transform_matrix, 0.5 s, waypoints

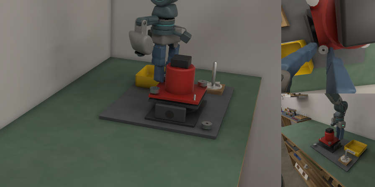R 660 81 87, 0 0 -100, 16 99 0, 34. Camera 40 1086 488, 53 -77 -36, -82 -58 4
matrix: -0.987 0.162 0.000 0.660 0.162 0.987 0.002 0.081 0.000 0.002 -1.000 0.087; gripper: 0.034

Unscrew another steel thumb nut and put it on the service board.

matrix: -0.381 0.925 -0.002 0.667 0.925 0.381 0.002 0.065 0.003 -0.001 -1.000 0.088; gripper: 0.000
